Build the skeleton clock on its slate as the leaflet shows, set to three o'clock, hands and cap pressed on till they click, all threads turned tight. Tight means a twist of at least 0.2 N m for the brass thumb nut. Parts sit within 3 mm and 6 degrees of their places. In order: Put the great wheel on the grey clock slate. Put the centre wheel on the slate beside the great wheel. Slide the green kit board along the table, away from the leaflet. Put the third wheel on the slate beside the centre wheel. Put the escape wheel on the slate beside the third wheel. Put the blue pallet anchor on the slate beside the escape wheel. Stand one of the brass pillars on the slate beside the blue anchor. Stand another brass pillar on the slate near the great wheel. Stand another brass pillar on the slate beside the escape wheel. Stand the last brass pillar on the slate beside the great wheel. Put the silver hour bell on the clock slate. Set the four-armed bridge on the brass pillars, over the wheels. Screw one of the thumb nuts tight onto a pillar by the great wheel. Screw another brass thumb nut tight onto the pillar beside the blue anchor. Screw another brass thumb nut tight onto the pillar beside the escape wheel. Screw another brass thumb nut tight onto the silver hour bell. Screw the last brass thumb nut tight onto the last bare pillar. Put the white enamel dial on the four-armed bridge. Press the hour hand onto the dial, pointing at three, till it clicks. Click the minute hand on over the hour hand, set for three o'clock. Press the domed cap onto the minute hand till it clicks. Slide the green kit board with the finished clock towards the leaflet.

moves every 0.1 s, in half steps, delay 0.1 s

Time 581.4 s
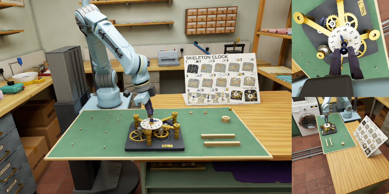C523 R501591425527596492470500405014e438498478

R502502499
R502504499
R502508499
R500512500
R500512500
R500510500
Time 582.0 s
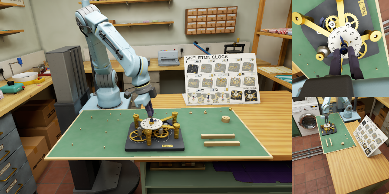C523 R501592425527596492470500405014e438499477

R500512500
R500512500
R500512500
R500512500
R500510500
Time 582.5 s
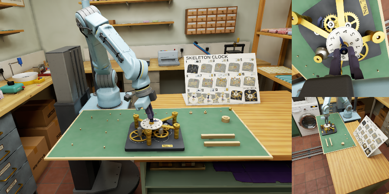C523 R501596425527596492470500405014e438500475

R500506500
R500500500
hold
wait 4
R501500502500500500510
R501496502500500500506
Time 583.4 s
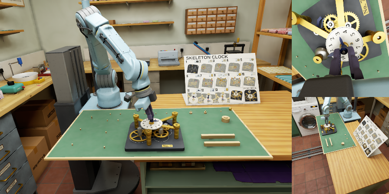C523 R501596425527596492470500405014e439500475

R501488502
R500482500501500502500
R499486498502500510500
R499496498505500519500
R500502500507500523500
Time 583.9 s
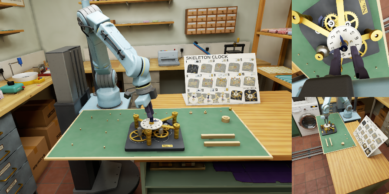C523 R501593425521597493470500405020e440499477

R500504500507500523500
R500502500508500522500
R500502500508500522488
R499502496
R497502493502500506500
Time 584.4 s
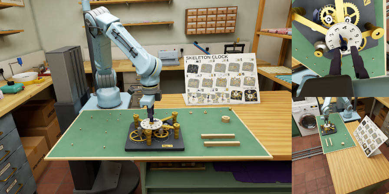C523 R501594425501600500470500405018e449501475

R495504493
hold
R500502500
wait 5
R501500502
hold
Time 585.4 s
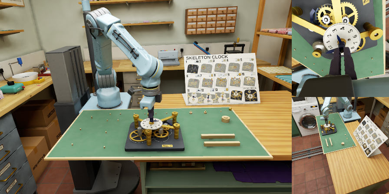C523 R501594424500600500470500405007e450503473

hold
hold
R500504500
R500508500
R500512500
R500518500
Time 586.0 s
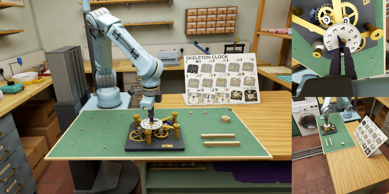C523 R501595425500600500470500405007e450503473

R500524500500500500500
R500530500
R500532500
hold
hold
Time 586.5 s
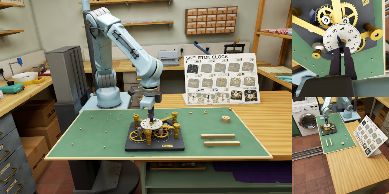C523 R501595425500600498470498405007e450502474

R500518500
R497506499
R497504499
hold
hold
R500506500
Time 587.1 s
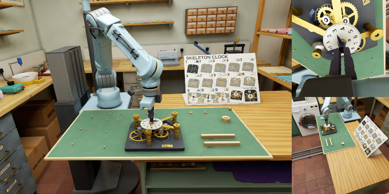C523 R501595425500600500470500405007e450503474

R500512500
R500516500
R500522500
R500526500503500501500
R498532501
R498536501
R498542501504500500500
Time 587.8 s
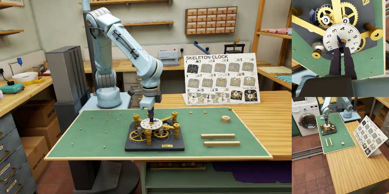C523 R501595425500600499470499405007e450502473

R501502497503500501500
hold
hold
R498502501
hold
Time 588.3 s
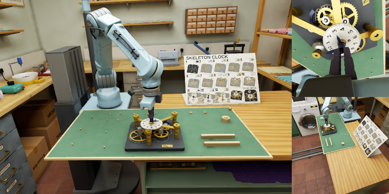C523 R501595424500600500470500405007e451503474

hold
R498500501500500500509
R498496501500500500513
R501496504
R503498507
